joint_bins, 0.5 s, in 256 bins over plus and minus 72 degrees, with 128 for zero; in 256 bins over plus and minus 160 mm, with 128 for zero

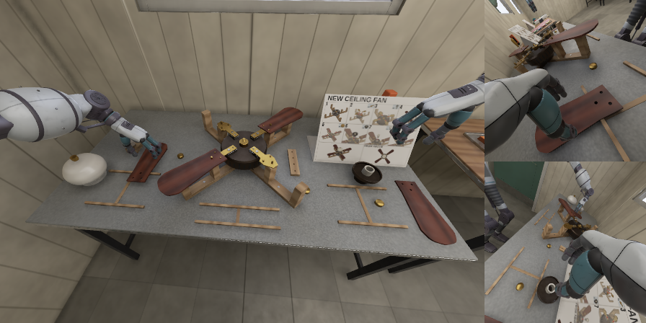R joints 119 67 -88 83 126 -83 -77, 704 -443 272, 1 0 -100, -1 100 0, 60, tips 21 18 153, 33 98 155, 9 99 155. L joints 111 67 -106 69 136 -71 -97, 683 537 59, -5 -2 -100, -8 100 -2, 78, tips 21 -9 153, 30 -107 155, 6 -108 154. Torso joints 430. Base. Camera 215 13 621, 66 11 -75, 16 -99 0

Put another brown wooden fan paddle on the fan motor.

128 128 128 128 128 128 128 130 128 128 128 128 128 128 128 128 128 123 126 129 124 129 130 125 163 128 129 128 128 128 128 128 129 128 128 128 128 128
